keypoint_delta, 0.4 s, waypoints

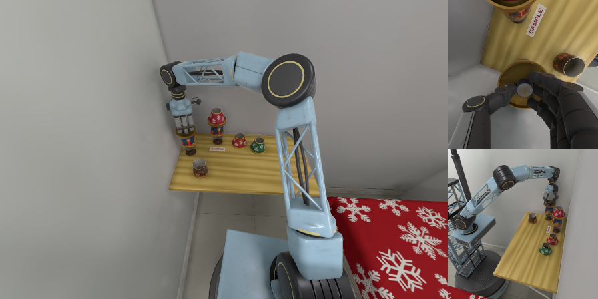R -214 524 636, -3 100 -2, 34 0 -94, 31, tips 0 -25 175, 30 19 177, 0 29 179, -30 20 177. Base. Head 10 48. Camera 724, 0 74 67, 100 0 0

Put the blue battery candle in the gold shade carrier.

R501501498496500507499501499t500499500i500500500m500501500r500500499 B500500500
